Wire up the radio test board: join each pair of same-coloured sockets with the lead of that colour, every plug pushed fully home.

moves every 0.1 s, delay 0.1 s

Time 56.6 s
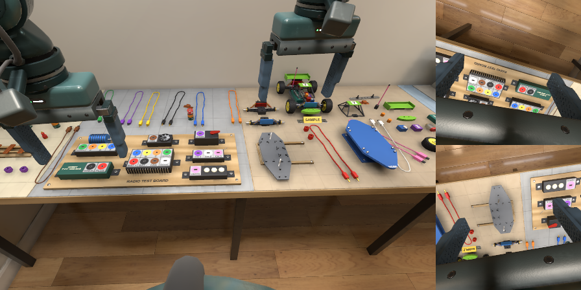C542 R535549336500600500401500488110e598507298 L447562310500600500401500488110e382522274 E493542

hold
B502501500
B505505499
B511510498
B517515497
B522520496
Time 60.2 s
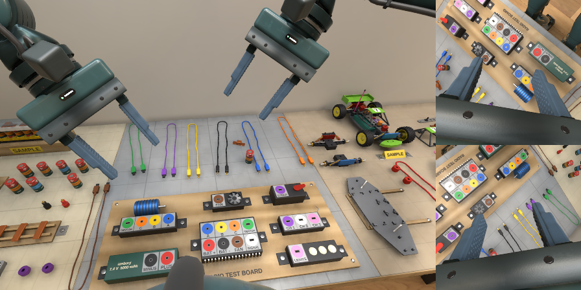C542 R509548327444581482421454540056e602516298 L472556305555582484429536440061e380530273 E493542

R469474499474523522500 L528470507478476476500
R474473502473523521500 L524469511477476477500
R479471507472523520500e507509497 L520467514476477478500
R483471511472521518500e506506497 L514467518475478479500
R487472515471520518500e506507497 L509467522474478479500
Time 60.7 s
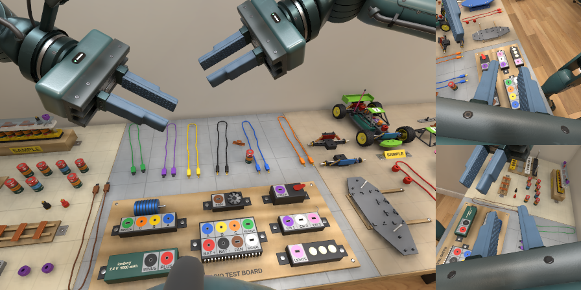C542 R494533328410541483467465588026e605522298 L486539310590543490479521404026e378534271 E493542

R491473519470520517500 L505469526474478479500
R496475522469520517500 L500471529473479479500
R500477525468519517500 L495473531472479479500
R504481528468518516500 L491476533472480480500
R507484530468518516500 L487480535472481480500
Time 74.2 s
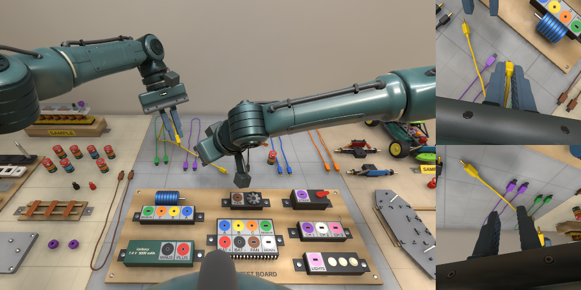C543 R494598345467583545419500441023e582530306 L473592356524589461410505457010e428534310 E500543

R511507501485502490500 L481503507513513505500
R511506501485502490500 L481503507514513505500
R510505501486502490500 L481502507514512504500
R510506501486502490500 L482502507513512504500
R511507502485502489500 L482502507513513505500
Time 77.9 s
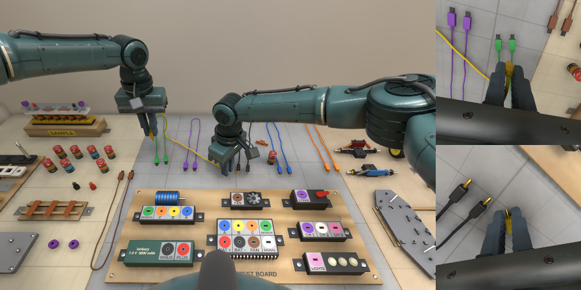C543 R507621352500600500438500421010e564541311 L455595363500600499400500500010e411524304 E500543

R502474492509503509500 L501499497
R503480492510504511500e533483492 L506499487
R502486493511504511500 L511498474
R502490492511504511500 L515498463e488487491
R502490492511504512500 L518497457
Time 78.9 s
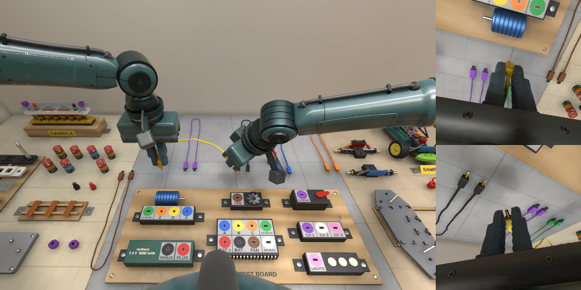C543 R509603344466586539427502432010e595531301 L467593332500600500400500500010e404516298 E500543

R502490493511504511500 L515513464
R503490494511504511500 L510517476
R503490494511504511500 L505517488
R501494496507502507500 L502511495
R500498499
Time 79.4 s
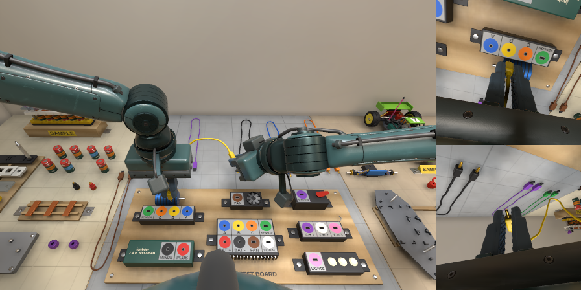C543 R510598340455569557422501438010e606541294 L474599316500600500400500500010e406516299 E500543

hold
hold
L500501500
L500507500
L499513500
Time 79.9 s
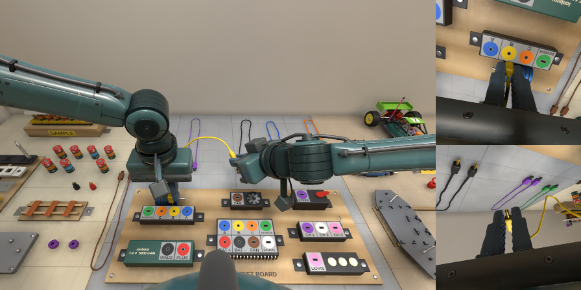C543 R510597340453564560421500439010e607542293 L474601316500600499400500500010e406517299 E500543

L499516500
L500516500e505505504
L500514500
L500510500
L500506499
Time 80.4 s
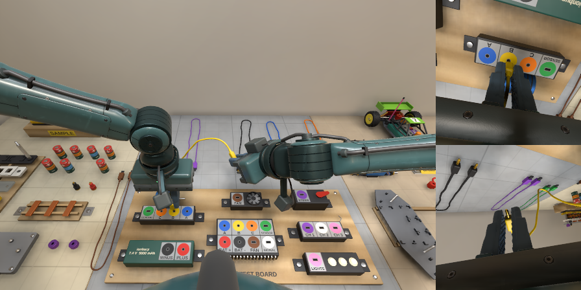C543 R510597340453564560421500438010e607542293 L474609316500600499400500500010e408520301 E500543

hold
L499503500
hold
L499503500
L499506500
L499509500
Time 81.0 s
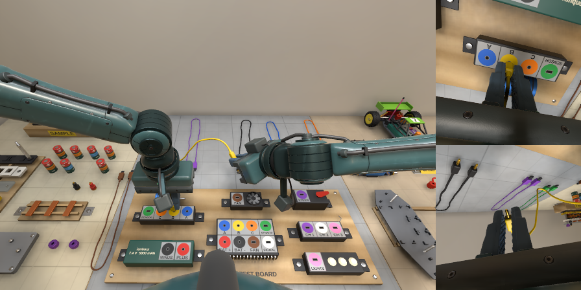C543 R510597340453564560421500438010e607542293 L474610316500600500400500500010e408521302 E500543

L499511500
L499513500
L499513500
hold
hold
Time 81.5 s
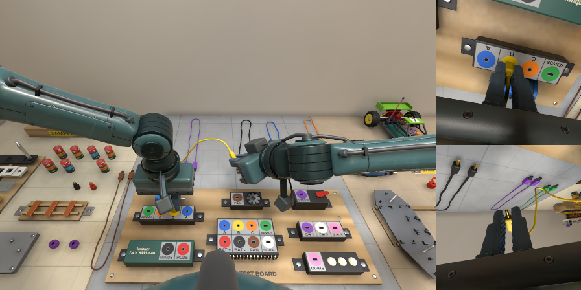C543 R510597340453564560421500438010e607542293 L474612316500600500400500500010e408522302 E500543

L499504500
L499500500
hold
hold
L499499500500500500510
L499499500500500500508
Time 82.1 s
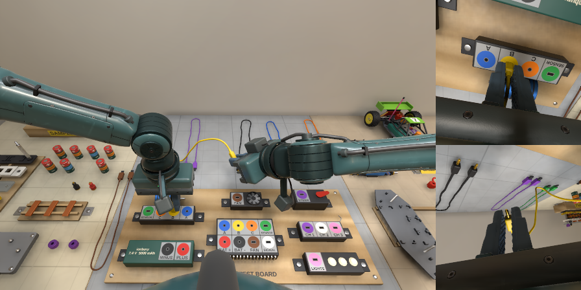C543 R510597340453564560421500438010e607542293 L474612315500600499400500500010e408522302 E500543

hold
L501500500
L501498500
L500486501
L500473502499499500500
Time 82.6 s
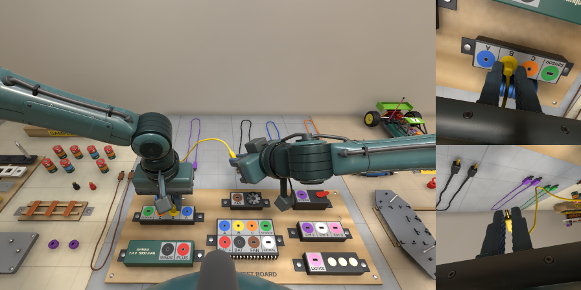C543 R510597340453564560421500438010e607542293 L474611315500600499400500500018e408521302 E500543

L502469506495496499500
R498500500 L504472512490492497500
R490501500 L504477517488489496500e499498499
R479500500 L503481519488488496506
R469500500e471502520 L503482521488488496500
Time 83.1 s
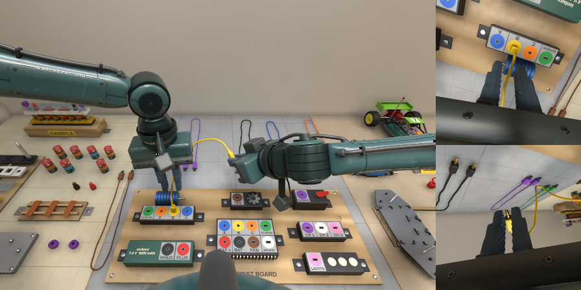C543 R508597340453564560421500438010e605542294 L475597320505599487401503489018e406518300 E500543

R462500500e466503522 L504483522487488495500
R464500501e466503519 L504483522487488495500
R468500500e469504515 L503483522488488496500
R475499500e476505510 L504482522488488496500
R482500500e483502507 L504483522488488496500
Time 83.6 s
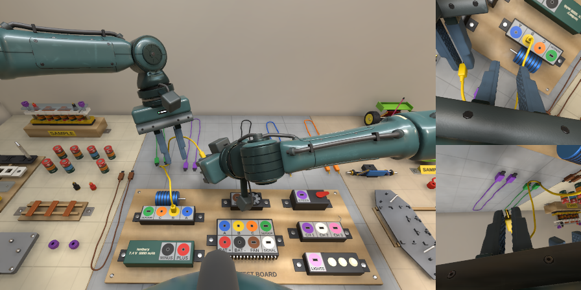C543 R490597340453565560421500439010e588544304 L477587332518592467407506465024e410521303 E500543

R491500500 L506485521488488496500
L507489518487488496500
L510497513488489496500
L512507506490490496500
L511514499494493498500
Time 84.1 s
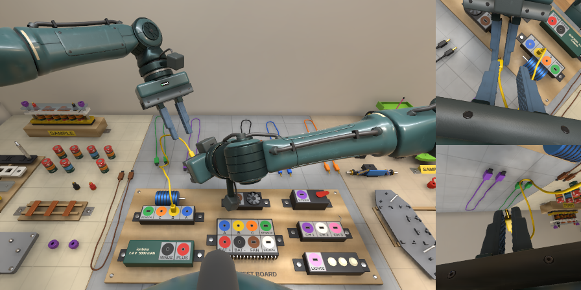C543 R485597340453565560421500439010e584544306 L481580342534580451417502444024e419527307 E500543

L509516494498497499500
L505510494
L501503498500500500500
hold
hold
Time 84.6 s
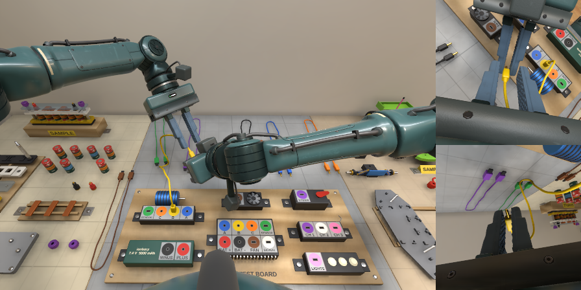C543 R485597340453565560421500438010e584544306 L485585341539577449421500439024e420531308 E500543

L498510502496500497500
L496519503492500494500
L497522501493500495500
L499516499497500497500
L501509499
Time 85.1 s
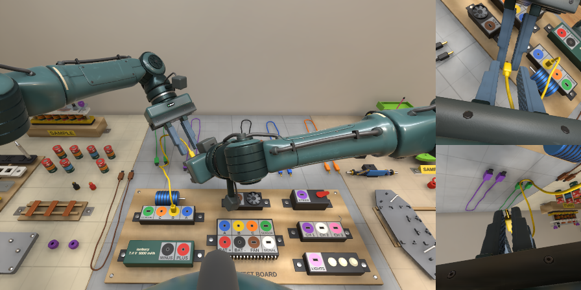C543 R485597340453565560421500438010e584544306 L484591342544570443421500439024e422538309 E500543

L501504499
hold
hold
hold
L500500501500500500476
hold
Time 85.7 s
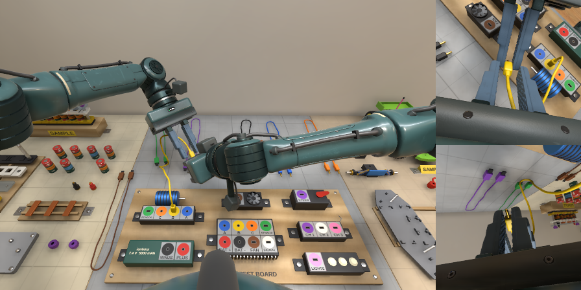C543 R485597340453565560421500438010e584544306 L484594341545569443421500439024e422540309 E500543

hold
hold
hold
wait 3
R500500500500501500513
hold
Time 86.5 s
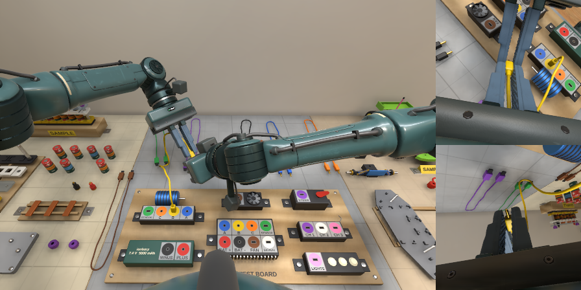C543 R485597340453565560421500439010e584544306 L485594341545569443421500439010e422540309 E500543

hold
hold
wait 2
R513497494498502500500 L494497502503502501500
R527495490495504499500 L489494503506505503500
R537496496491508497500e524486490 L491495495510508504500
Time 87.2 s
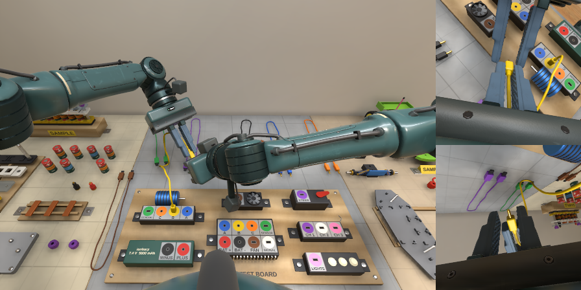C543 R488596339454565560420499440023e586544305 L484593342544570443420501440010e422540309 E500543

R541500505488511496500 L496497487513510504500
R543502509486512496500 L498498482514511504500
R543503511486512496496 L500499480514511505500
R542503512486512496500e517485489 L503499480513511505500
R541503512486512496500 L505499479513511505500e494486496
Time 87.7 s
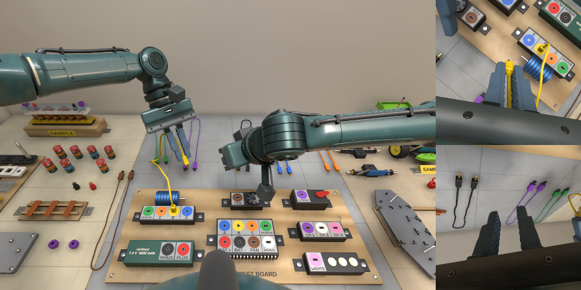C543 R510596341469580551410493457022e598538299 L481592335528585455410506456010e414531306 E500543

R541503511486512496500 L510499478513511505500e497487496
R541503511485512496500 L517499476514511505500e503485498
R541501512486512496500 L525499475514511505500e514482502
R540502510486512496500 L532500474512510504500e522482504
R541502510486513496500 L538501473511510504500
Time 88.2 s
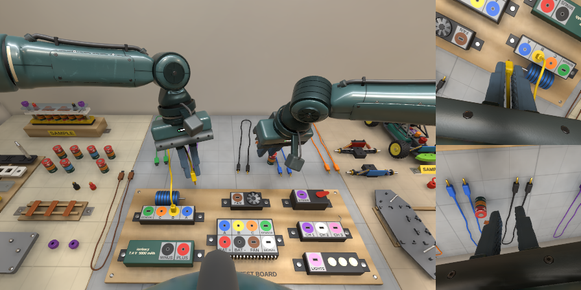C543 R532598347485593533402491481019e605533294 L488592322511596475403506478010e415522305 E500543

R541501511486513496500 L541502474511509504500
R539501511486512496500 L539506476511508503500
R538501510486511496500e496497503 L534511478510508503500
R533501508488510496500 L522516485508507502500
R526500506491508497500 L512517491506505501500
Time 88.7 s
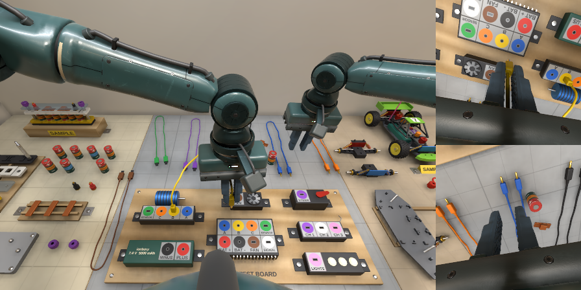C543 R554598353497600508400496506019e606532293 L508595308501600495400501496010e436515308 E500543

R514501503495504498500 L504511496
hold
L499500500500500500500
hold
L500500501
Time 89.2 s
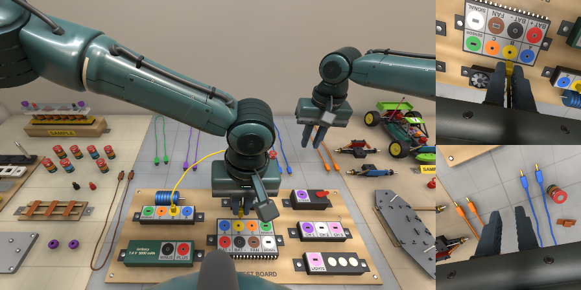C543 R561598354500600500401500514019e605533294 L511599306500600500400500501010e441516308 E500543

L500506500499500500500e503501500
L499513499498500500500
L499516500497500500500
L500516500497500500500
L500515499
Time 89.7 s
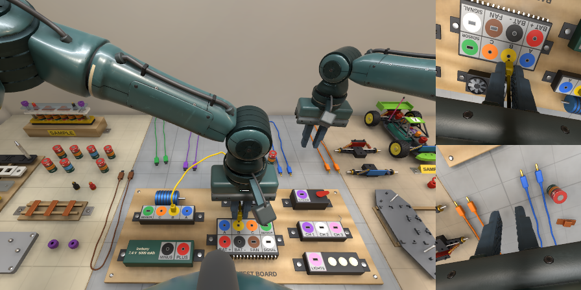C543 R561598354500600500401500514019e604532294 L511604306500600498400500501010e442518309 E500543

L500512499
L500507500
hold
hold
hold
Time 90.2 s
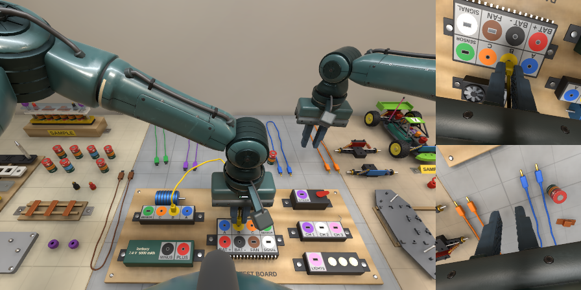C543 R561598354500600500401500514019e605532294 L511609306500600497400500501010e442521310 E500543

L500505499
L500508499
L500511500
L499513500
hold
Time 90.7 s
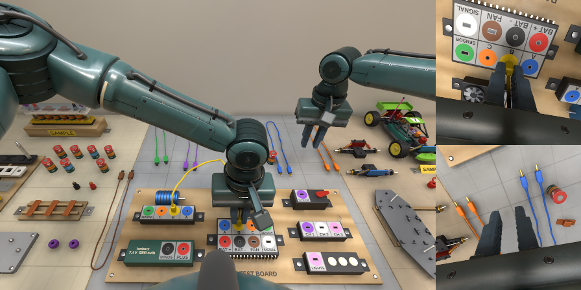C543 R561598354500600500401500514019e605532295 L511609306500600497400500501010e443522310 E500543

L499511500
hold
hold
L499504500
L499500500
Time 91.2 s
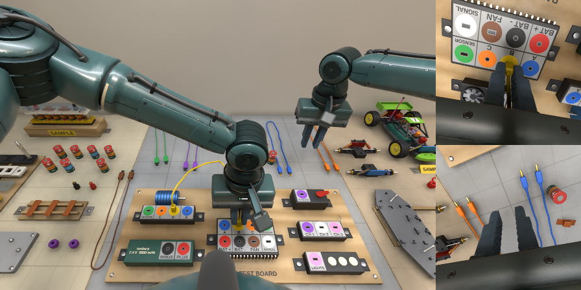C543 R561598354500600500401500514019e605533295 L511610306500600497400500501010e443522310 E500543

L499499500
hold
hold
hold
L499499500499500501510
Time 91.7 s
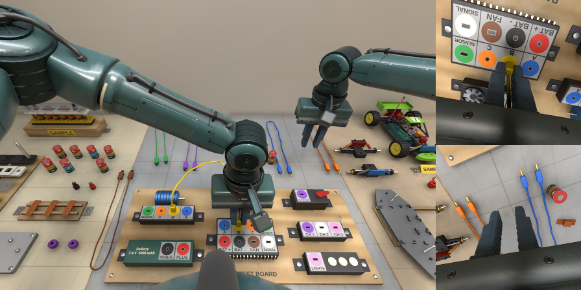C543 R561598354500600500401500514019e604532294 L511610306501600497400501501010e442522310 E500543

L499499500499500501508
hold
hold
L501497500
L500484500
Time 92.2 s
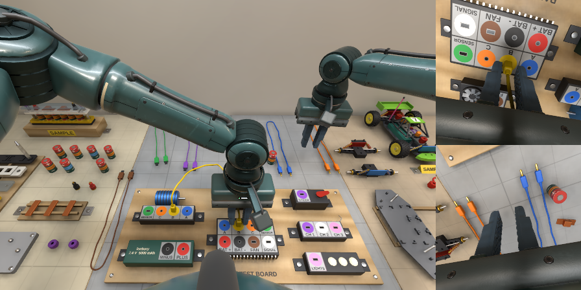C543 R561598354500600500401500514019e604532294 L511610306500600496400500501018e442522310 E500543

L499471501499499499500e492483496
L497464504495495498500e485485496
L494464508491491497500e478493497
L487476517488488496500e473502498
R498501501 L480486525487487496506
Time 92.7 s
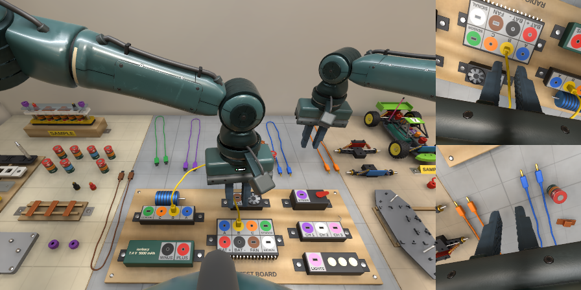C543 R561599354500600500401500514019e604533295 L510595308503599489400502493018e436517308 E500543

R485504501 L477493529487487496500
R470508500 L476495531487487496500
R458510500 L475495533487487496500
R451512500e470504519 L476495533488487495500
R448513500e467504518 L476495532488487495500
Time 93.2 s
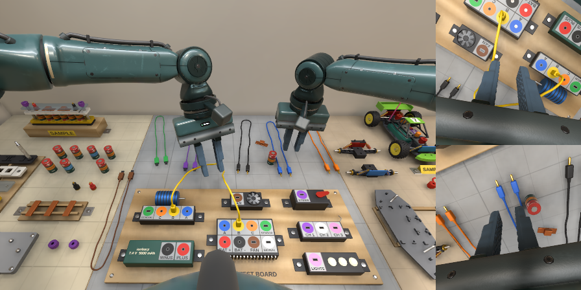C543 R547602354500600500401500514019e598534299 L497589325518592465406505465024e422525308 E500543

R448513500e464505517 L476495532487488496500
R450513500 L477495533487488496500
R454511500 L478494532488488496500
R462509499 L481495526490489497500
R473507499 L486496519493492498500
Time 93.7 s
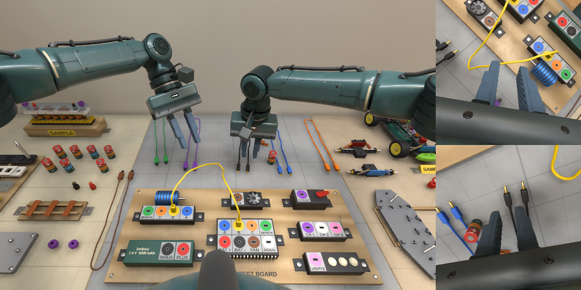C543 R520609355500600499401500514019e578537308 L484586343536579451418502443024e421533308 E500543

R486503500 L493498511496496499500
hold
hold
hold
hold
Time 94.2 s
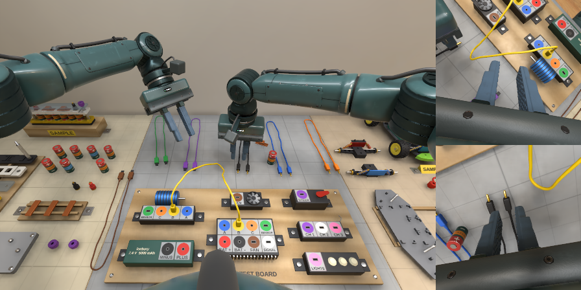C543 R515610355500600500401500514019e572539310 L482585347539576449421500439024e424536309 E500543

hold
R500510497
R500519495
R500523495e499508500
R499521496
R499517497
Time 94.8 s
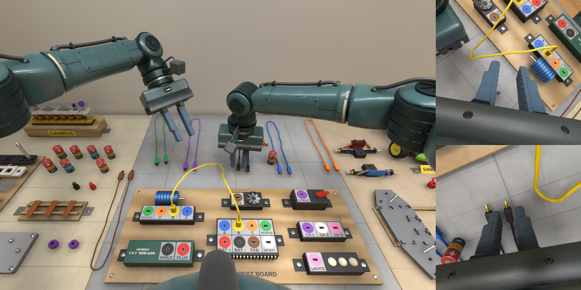C543 R515618353500600500401500514019e572542310 L482585347539576449421500439024e423536309 E500543

R500512499
R500507500
R500504500
hold
hold
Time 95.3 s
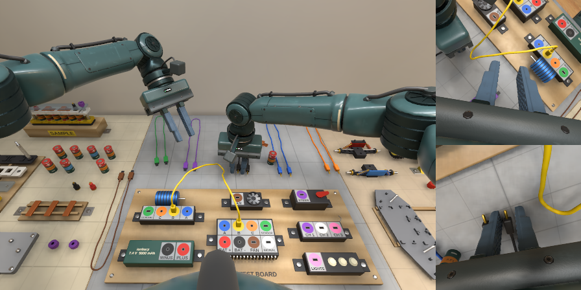C543 R515623352500600500401500514019e571545310 L482585347539576449421500439024e423536309 E500543

R500500500500500500481
hold
hold
hold
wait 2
R500484500501499500500
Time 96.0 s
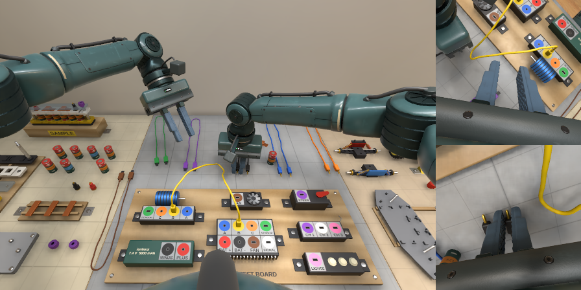C543 R515623352500600500401500514010e571545310 L482585347539576449421500439024e423536309 E500543

R499468499503498501500
R498460497506495502500
R497461495509492502500e516475496
R496471496512490503500e516478495
R495482497513488504500
